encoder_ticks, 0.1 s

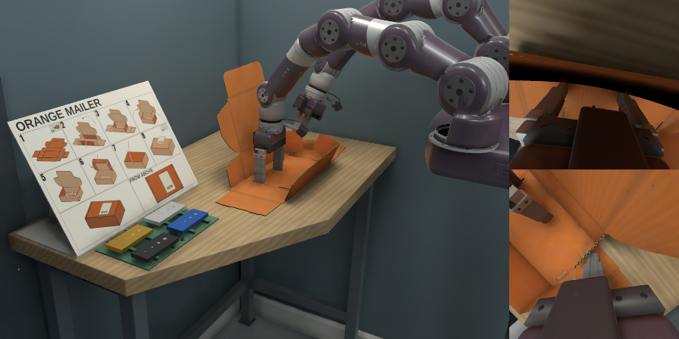R joints 2 41 40 61 46 30 -100, 580 -131 61, 27 34 -90, 85 -53 6, 0. L joints -14 68 5 66 -1 40 15, 561 67 15, 1 0 -100, 1 -100 0, 93. Torso joints 782. Base. Camera -79 1246 582, 46 -80 -39, -86 -51 1
2075,2516,2505,2742,2570,2386,908,0,1890,2820,2102,2804,2041,2507,2216,93,782,0,0,2048

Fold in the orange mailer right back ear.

2027,2522,2486,2755,2544,2382,976,0,1883,2838,2105,2794,2019,2503,2235,94,781,0,0,2048
